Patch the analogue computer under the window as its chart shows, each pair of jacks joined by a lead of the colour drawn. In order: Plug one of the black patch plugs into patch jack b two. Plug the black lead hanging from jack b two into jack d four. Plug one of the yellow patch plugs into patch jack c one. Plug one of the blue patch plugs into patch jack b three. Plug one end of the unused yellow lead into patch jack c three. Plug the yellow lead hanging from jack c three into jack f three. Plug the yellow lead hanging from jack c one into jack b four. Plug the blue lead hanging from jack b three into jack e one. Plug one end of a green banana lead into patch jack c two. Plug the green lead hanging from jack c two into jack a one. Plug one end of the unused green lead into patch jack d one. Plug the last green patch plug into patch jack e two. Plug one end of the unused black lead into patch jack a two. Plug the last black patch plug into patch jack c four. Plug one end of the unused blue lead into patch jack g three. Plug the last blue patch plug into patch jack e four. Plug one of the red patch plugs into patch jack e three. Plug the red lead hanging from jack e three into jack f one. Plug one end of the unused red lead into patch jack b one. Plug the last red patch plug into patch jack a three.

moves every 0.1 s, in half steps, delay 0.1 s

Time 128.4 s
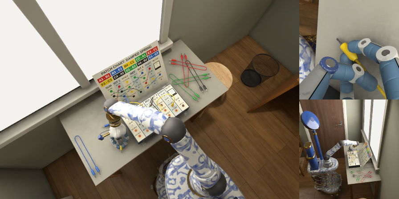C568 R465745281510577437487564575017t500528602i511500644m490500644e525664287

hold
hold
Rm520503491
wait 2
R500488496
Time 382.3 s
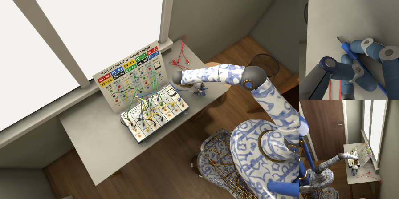C568 R583745367567573511428568489017t500528602i511501644m489501644e602651335

Ri484500492m516501492
Ri484499493
Ri484498492m515501493
hold
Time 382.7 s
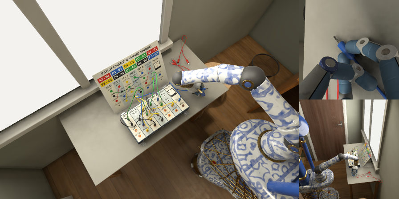C568 R583746367567573511428568489017t500528602i511497642m490497642e602652335

hold
hold
R503508501
R503512501
hold
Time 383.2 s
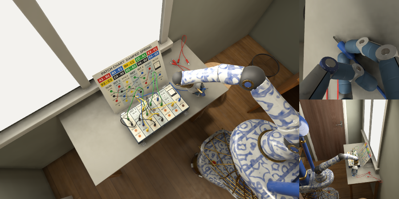C568 R583746367567573511428568489018t500528602i511496642m490496642e602652335

hold
hold
hold
Ri485503494
Ri476504487m524503487
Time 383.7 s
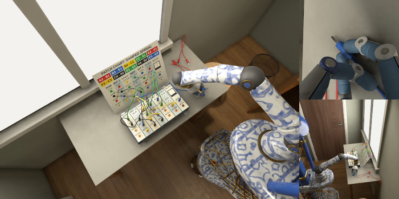C568 R583747367567573511428568489019t500528602i511494641m490494641e602652335

hold
R503508501
hold
Rm523504488
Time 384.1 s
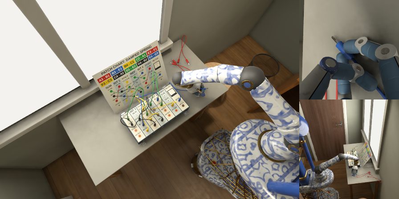C568 R583747367567573511428568489018t500528602i510494640m490494640e602652335

hold
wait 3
R503486501
R503458501
R502422499503502503500
